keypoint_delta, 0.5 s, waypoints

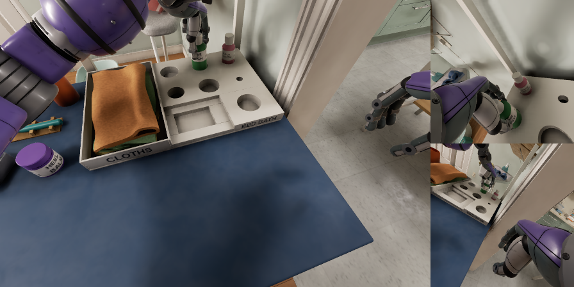R 264 232 172, 0 100 0, -22 0 98, 34, tips 15 22 124, 21 71 126, 4 71 125, -12 72 122. L -46 274 488, 0 100 2, -29 1 -96, 35, tips 16 -20 125, 24 -71 126, 6 -70 126, -11 -43 56. Base. Head 8 56. Camera 354, 0 83 56, 100 0 0

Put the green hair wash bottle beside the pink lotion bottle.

Rt500499500i500500500m500500500r500500500 L500500500496501487504501513t500508500i500491500m500489500r500501502 B500500500 E500499
